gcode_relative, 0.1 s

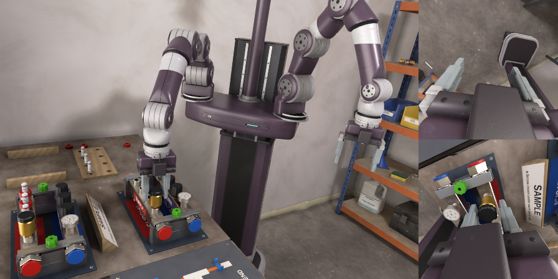R 558 -89 129, 0 0 -100, 67 -75 0, 44. L 242 417 226, 0 0 -100, 0 -100 0, 94. Base. Camera 1235 276 600, -88 -30 -36, -35 93 10

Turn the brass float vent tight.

T1 G91 G1 X0.2 Y-0.8 Z0.1 A0.0 B0.0 C12.2 S43.7
